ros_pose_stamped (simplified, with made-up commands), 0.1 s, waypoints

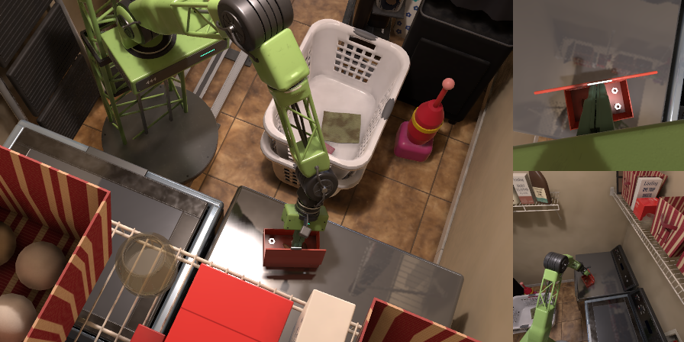R 889 -8 113, 36 -40 -84, -50 -84 19, 0. Base. Camera 1232 -455 1801, -32 26 -91, 54 84 5
pose: {position: {x: 0.8892, y: -0.0082, z: 0.1130}, orientation: {x: 0.932, y: -0.229, z: 0.230, w: 0.160}}
gripper: {position: 0.0000}
base: {forward: 0.0000, left: 0.0000, turn_left: 0.000}

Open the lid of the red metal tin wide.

pose: {position: {x: 0.9041, y: -0.0167, z: 0.1103}, orientation: {x: 0.931, y: -0.222, z: 0.239, w: 0.164}}
gripper: {position: 0.0001}
base: {forward: -0.0001, left: 0.0001, turn_left: 0.000}
